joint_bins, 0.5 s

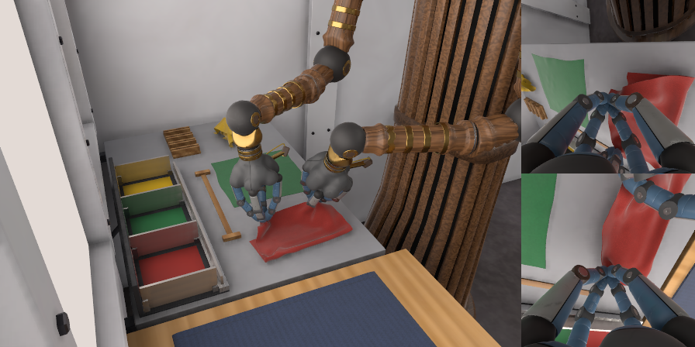R joints -6 11 -18 84 12 -97 -30, 551 -14 58, -10 11 -99, 57 82 3, 0, tips 0 -11 179, 10 -1 181, 0 8 180, -12 1 180. L joints -42 -16 17 106 32 -82 -28, 384 -8 61, -6 -48 -88, -62 71 -34, 0, tips 0 9 179, 10 0 181, 0 -10 181, -13 -4 180. Torso joints 606. Base. Camera 992 818 794, -39 -74 -54, -88 48 -2

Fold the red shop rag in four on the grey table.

127 129 127 130 127 125 131 0 128 128 128 128 128 128 128 128 128 128 128 128 128 128 129 132 127 124 129 0 128 128 128 128 128 128 128 128 128 128 128 128 128 128 128 128
